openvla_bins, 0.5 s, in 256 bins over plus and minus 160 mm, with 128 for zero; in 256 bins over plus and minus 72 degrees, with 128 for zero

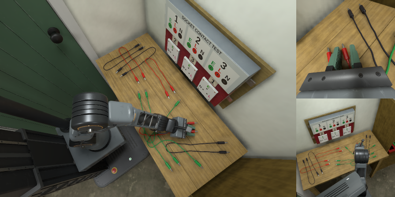R 216 166 735, 89 30 35, -17 92 -34, 24. Base. Camera 1541, -7 -36 -93

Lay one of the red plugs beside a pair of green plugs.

128 128 128 128 128 128 0 128 128 128
